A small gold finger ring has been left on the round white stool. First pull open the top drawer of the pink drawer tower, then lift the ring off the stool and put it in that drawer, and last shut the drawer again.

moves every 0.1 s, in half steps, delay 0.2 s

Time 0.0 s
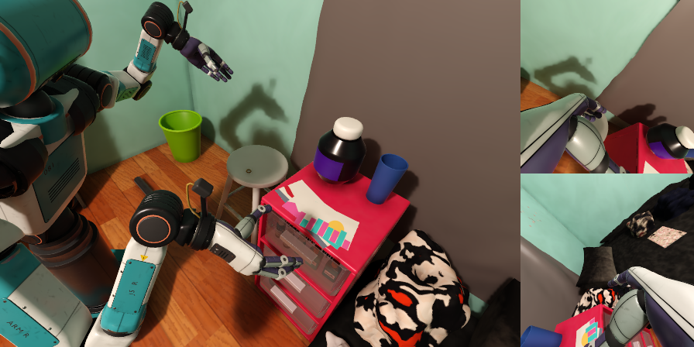C542 R514601317576529558549532419093t515490622i521603619m504605623r487605619l472601598e427646278 L473576452571549450471457415093t515510622i521397619m504395623r487394619l472399598e384603482

hold
Lm500501500
Li498500500m500515501r500508502l500502501
Li496500500m500539494r500536501l501519507
Li495500500m501557477r501558485l504543503
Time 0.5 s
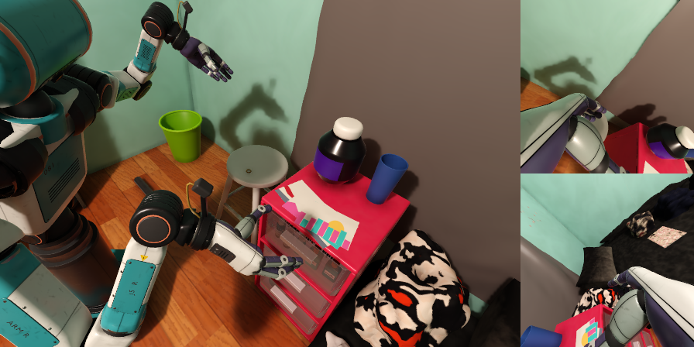C542 R514601317576529558549532419093t515490622i521603619m504605623r487605619l472601598e427646278 L473576452571549450471457415093t515510622i521397619m504396623r487395619l472399598e384603482

Lm502549466r503559464l509559481
Lm502528471r505536463l509547467
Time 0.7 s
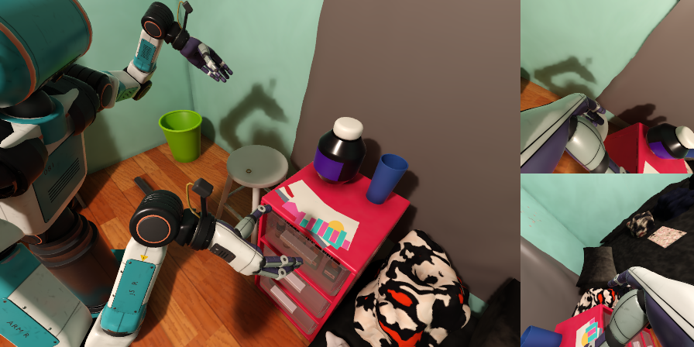C542 R514601317576529558549532419093t515490622i521603619m504605623r487605619l472601598e427646278 L473576452571549450471457415085t515510622i518397619m504424621r487419622l472411604e384603482

Lr503514474
Lm501503494l503506489
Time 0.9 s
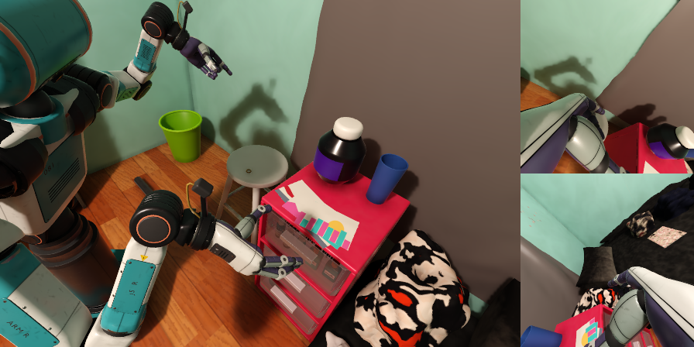C542 R514601317576529558549532419093t515490622i521603619m504605623r487605619l472601598e427646278 L473576452571549450471457415068t515510622i516397619m505458597r490461597l477454594e384603482

Lm500501498r500501494l501501495
R500502500502500501500t500504500i500497501m500496500r500496500l500498501 L504504502502502501500t500496500i500503501
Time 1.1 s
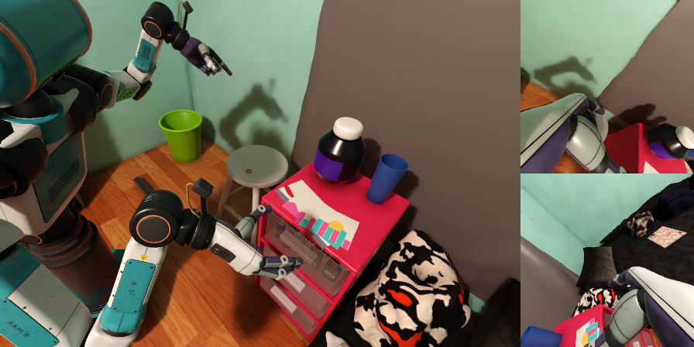C542 R514601317576529558549532419093t515490622i521603619m504605623r487605619l472601598e427646278 L473576452571549450471457415065t515510622i516397619m506463588r491468582l481467574e384603482

R501508503505500503500t500507500i500494502m500493500r500493500l500495503 L510510502506504501500t500492500i499506502
R502520505511500505500t500510500i500491503m500490500r500490500l500493504 L519522507514508502500t500490500i499509502
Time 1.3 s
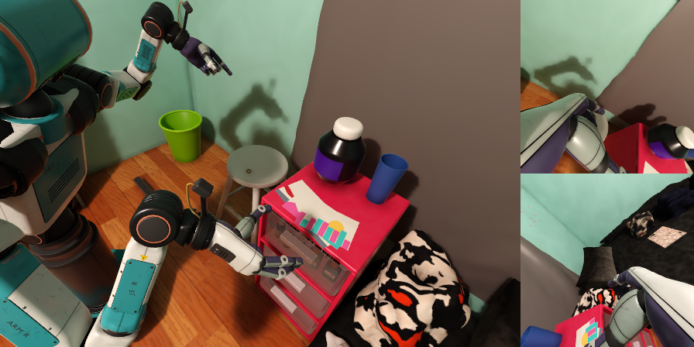C542 R514601317576529558549532419093t515490622i521603619m504605623r487605619l472601598e427646278 L473576452571549450471457415065t515510622i516397619m506464587r492468580l481467573e384603482

R503532508516502509500t500510500i500490503m500489500r500490500l500493503 L531534510522512501500t500490499i499510502
R506542511521502512500t500511500i500490502m500489500r500490500l501493503 L539546511527514504500t500491496i500509498
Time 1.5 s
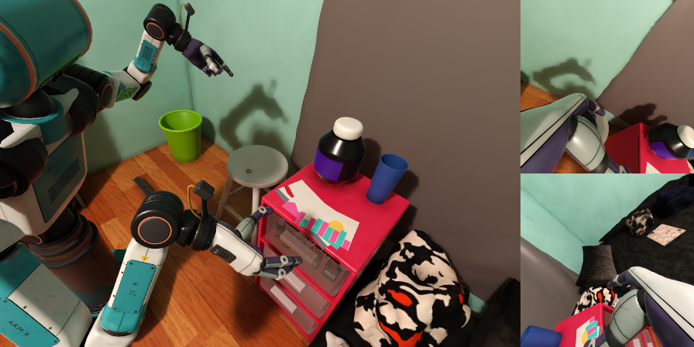C542 R514603317576528558549535420089t515496622i521599620m504600623r488600620l472598600e427646279 L474577453570552451469460414057t515504622i515401620m506464587r491468578l481467571e384603482

R505548513523502513500t500511500i500490501m500489500r500490500l501493503 L539552511530516503500t500489489i500509493
R504550515525502514500t500505500i500497500m500499500r500495500e475516521 L537554510531518503500t500490487i500509487
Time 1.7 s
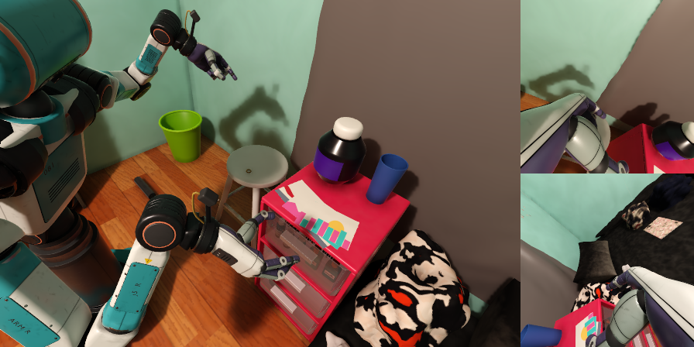C542 R514605318576528559547540421079t515501622i521594622m504594623r488595620l472594602e425648281 L477581454568555451466465413049t515499622i515406621m506464587r491468578l481467571e383603482

R504550515526502514500t501519498i499490501m500496500r500496500l500495502 L533556509531518503500t501491489i501509486
R507552514526502514500t500497500i500498500r500499500l500499500e476512513 L532556508531516503500i502510491
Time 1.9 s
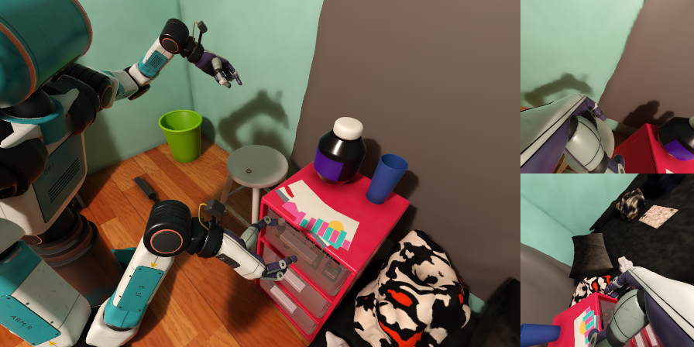C542 R515612320574525562544551426062t515509622i521586623m504586623r488587620l472589604e422650284 L482588455563563455460477412036t515490615i515414617m506464587r491468578l481467571e382603482

R507552514526500514500t500496500i500499500r500498500l500499500e480506495 L530558507530516503500t501495497i501504496
R505552513524500515500t500496500i500504500l500499500e481504493 L526560505530518503500t501495498i501503499
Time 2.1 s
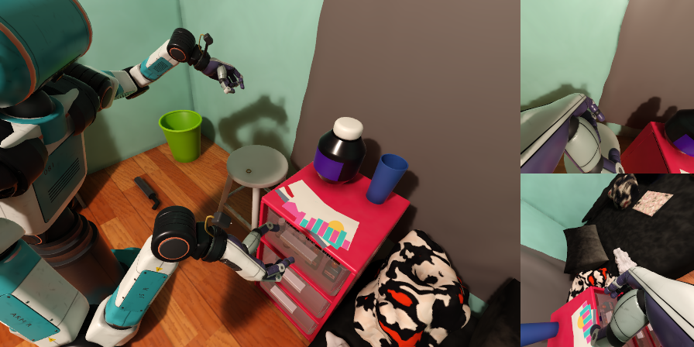C542 R516618322574523564540561432052t515517622i521582623m504586623r488585620l472586605e420651286 L486595456559569458454487412027t516485608i516421607m506464587r491468578l481467571e381602482

R505552513525502514500t501519497i500493500m500495499e481508509 L522562506531518503500t500497500i501503499r500501499l501500499
R504552515526502514500t500499500i500502500m500500499l500502499e481508509 L518564504531516503500t500491499i501511497m500501497r500501496l501501497
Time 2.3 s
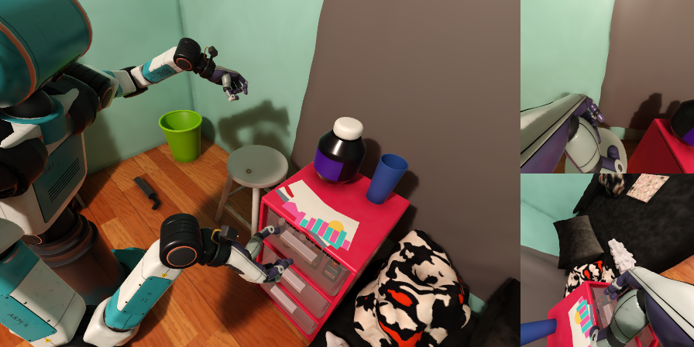C542 R517624323572521566537569438058t515511622i521583623m504584623r488585620l472586605e417652286 L489601457555574463448496415023t517482606i516424605m506464587r491468578l481467571e381602482

R507552514526502514500t499500500m499500500l500500501e484504492 L517564501530516503500t500499500i500501500m500499500r500501500l501500500
R505550513525502514500t499491501i500503500m500503501e486502491 L513564500530518503500t501494498i501505499m500500498r500501498l501501499
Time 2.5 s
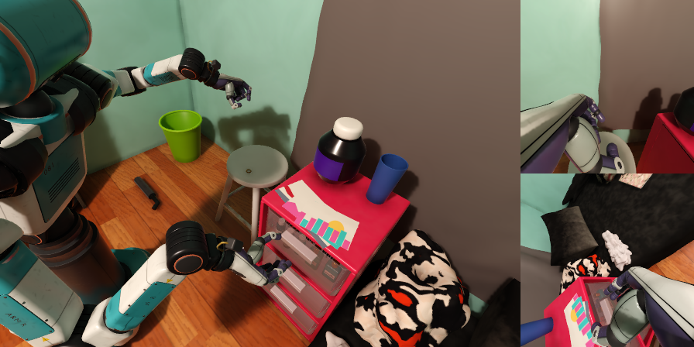C542 R517629325572518567532577445045t516521621i521580624m504581623r488584620l472585605e415653287 L491609458552579468443505418019t517479606i517426605m506464587r491469578l481467571e380601482

R505552513524502515500e484506506 L511568501531518503500t500503499i499495501m500499502r500500501l501500501e498488504
R505552513526500514500e486504507 L507570499531516503500e500486504
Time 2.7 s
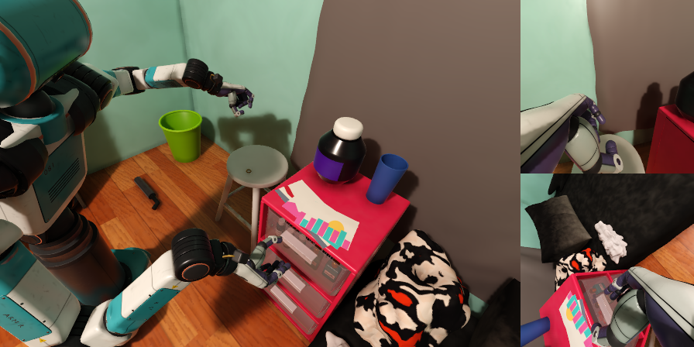C542 R518635327572515568528584452053t515515622i521585623m504583623r488584620l472586605e413653286 L493616458549583474437513423015t517476605i517429604m506464586r492469577l482468570e379601482

R506552516526500514500e488500492 L504570495530516503500i499496501
R504552515525502514500e491500491 L501572494529518504500
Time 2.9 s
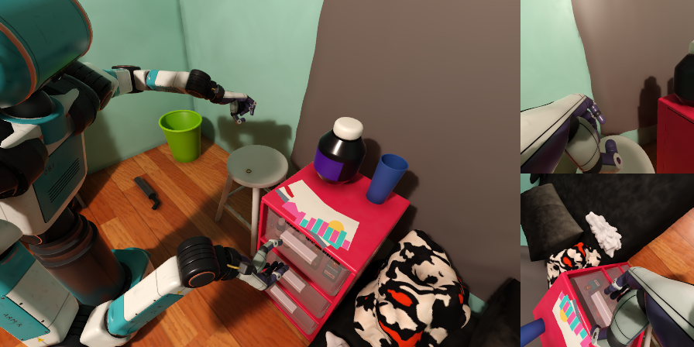C542 R519640328571513569522589461056t515513622i521584623m504584623r488584620l472585606e412654287 L494624459546587482432521430015t517476604i517428604m506464586r492469577l482468570e379599483

R505552513525502514500e489504504 L498574495529518504500
R505552513526502514500e491506514 L496576494531516503500
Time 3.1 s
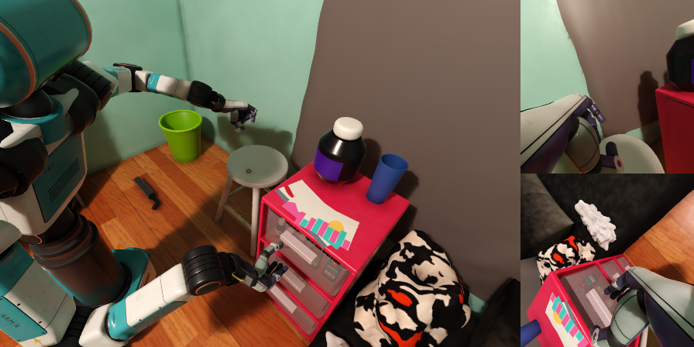C542 R519646330571509570517594470057t515512622i521584623m504584623r488584620l472585606e410654286 L494632458544589489427528437019t517478605i517426605m506463587r492469578l482468570e380598483

R506552516526502514500e495502506 L493576492531516503500
R504548515525500514500e501498489 L491574491530516503500
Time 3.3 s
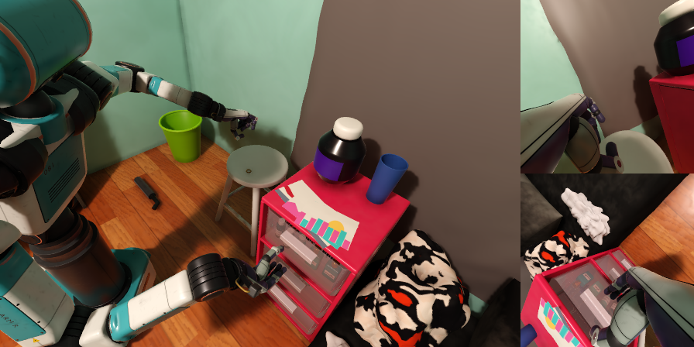C542 R520651331571507570514596476057t515512622i521584623m504584623r488584620l472585606e409655287 L494638458542590494424532444019t517478605i517426605m506463587r492469578l482468570e380597484

R504544511521500512500e501496487 L488572492527516504500
R503534508516502509500e501498498 L488560492521514503500
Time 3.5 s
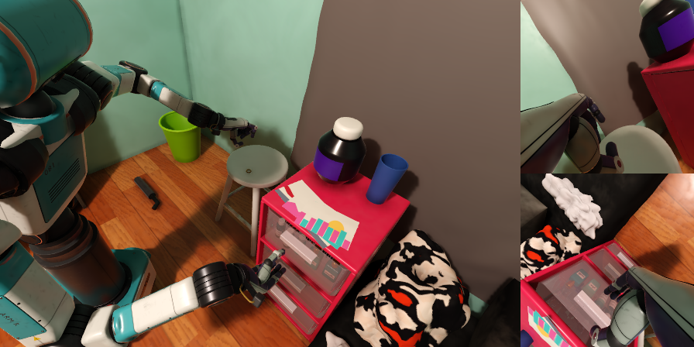C542 R521658334571503570507599489057t515512622i521584623m504584623r488584620l472585606e408655288 L493649457541591504419538455019t517478605i517426605m506463587r492469578l482468570e382598484

R501520507510500507500 L491540496515510500500
R500510504505500504500 L495520497
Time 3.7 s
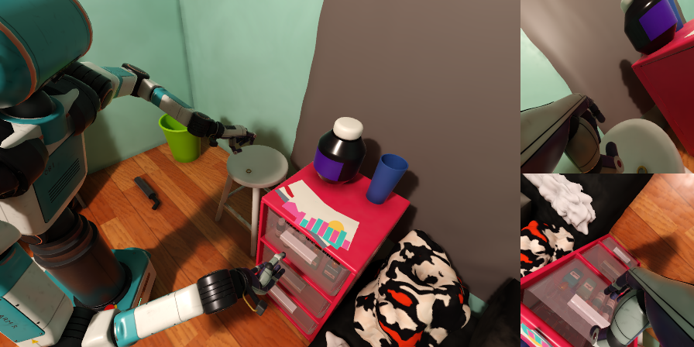C542 R521662335571501570503600496057t515512622i521584623m504584623r488584620l472585606e409655286 L492657457540591511416541464019t517478605i517426605m506463587r492469578l482468570e383600483

R500504500502500501500 L499506497502500501500
hold
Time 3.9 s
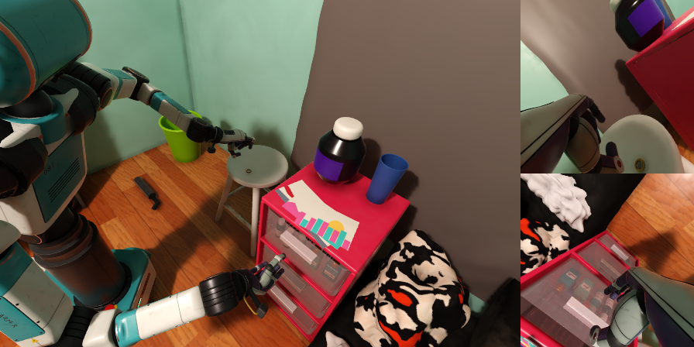C542 R521664335571500570501600499057t515512622i521584623m504584623r488584620l472585606e408654287 L491660456540590514415543468019t517478605i517426605m506463587r492469578l482468570e382603482

L500500500
hold
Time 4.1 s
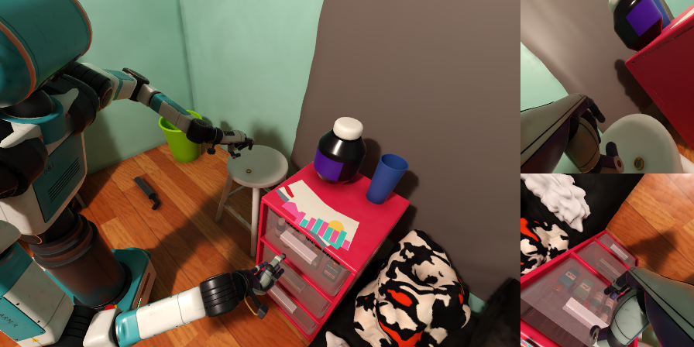C542 R521665335571500570500600500057t515512622i521584623m504584623r488584620l472585606e408655287 L491661456540590515415543468019t517478605i517426605m506463587r492469578l482468570e382604481

hold
R507498508t500502500i500503500m500498500r500499500l500498500
R516500518t500505500i500500499m500495500r500496500l500495501
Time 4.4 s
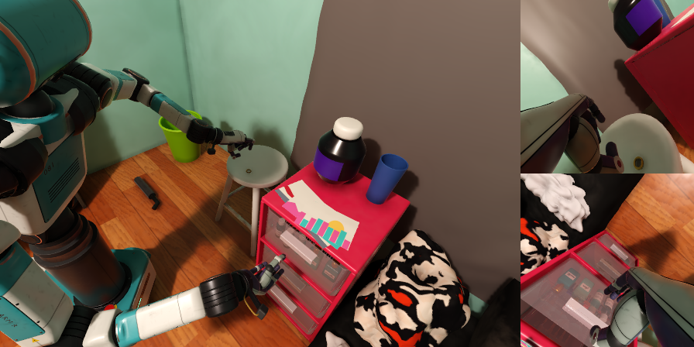C542 R521665335571500570500600500057t515512622i521584623m504584623r488584620l472585606e408655287 L491661456540591515415543468019t517478605i517426605m506463587r492469578l482468570e382604481

R527502532m500495500r500496500l500497501
R537502544i500498500m500494500r500495500l500501500
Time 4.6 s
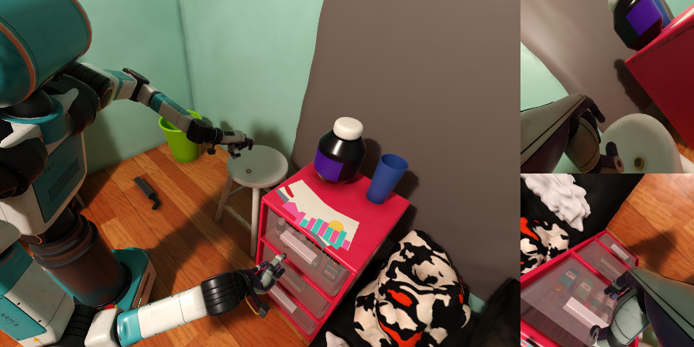C542 R522664337571500570500600500056t515513622i521585623m504583623r488583620l472583606e409655287 L491661456540590514415543468019t517478605i517426605m506463587r492469578l482468570e382604481

R540502547i500496500m500494500r500495500l500499500
R536500541i500494500m500494500r500495500l500496501 L497498501
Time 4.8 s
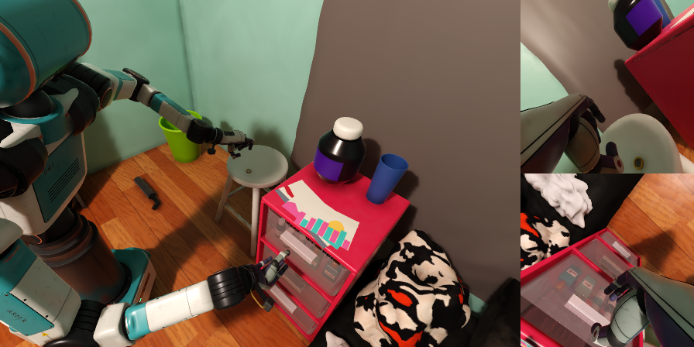C542 R525665339571500570500600500051t515516622i521584623m504580623r488581620l472581606e412654290 L491661456540591514415543468019t517478605i517426605m506463587r492469578l482468570e382604481

R530498531t500501500i500496500m500494500r500494500l500497501
R522498523t500502500i500495500m500494500r500494500
